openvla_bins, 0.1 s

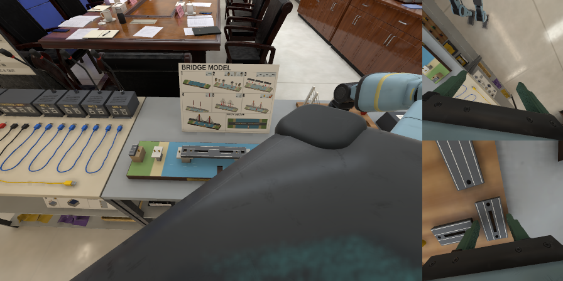R 497 -41 746, 1 63 78, -99 -7 7, 59. L -420 156 146, 0 63 78, -79 48 -39, 110. Base. Head -38 51. Camera 1393, 0 -63 -78

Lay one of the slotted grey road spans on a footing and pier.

128 129 129 128 128 128 136 128 128 128 128 128 128 255 128 128 128 128 128
